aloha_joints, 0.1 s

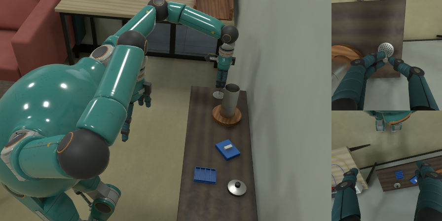R joints 151 54 -69 113 134 -98 8, 303 -31 296, 0 0 -100, 0 100 0, 126, tips 0 -75 146, 12 74 147, -12 74 147. L joints 137 104 -120 89 -73 79 102, 470 525 69, 0 0 -100, -10 100 0, 7, tips 0 12 145, 12 -11 147, -12 -12 147. Torso joints 377. Base. Camera 582 -670 950, -21 71 -67, 95 31 3
[2.391, 1.818, -2.087, 1.554, -1.278, 1.384, 1.786, 0.05, 0.000, 0.012, 0.145, 0.012, -0.011, 0.147, -0.012, -0.012, 0.147, 2.640, 0.944, -1.201, 1.964, 2.335, -1.709, 0.145, 1.00, 0.000, -0.075, 0.146, 0.012, 0.074, 0.147, -0.012, 0.074, 0.147, 0.377, 0.000, 0.000, 0.000]

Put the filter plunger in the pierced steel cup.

[2.391, 1.818, -2.087, 1.554, -1.278, 1.384, 1.786, 0.00, 0.000, 0.010, 0.145, 0.012, -0.005, 0.147, -0.012, -0.007, 0.147, 2.640, 0.944, -1.202, 1.964, 2.335, -1.709, 0.145, 1.00, 0.000, -0.075, 0.146, 0.012, 0.074, 0.147, -0.012, 0.074, 0.147, 0.377, 0.000, 0.000, 0.000]
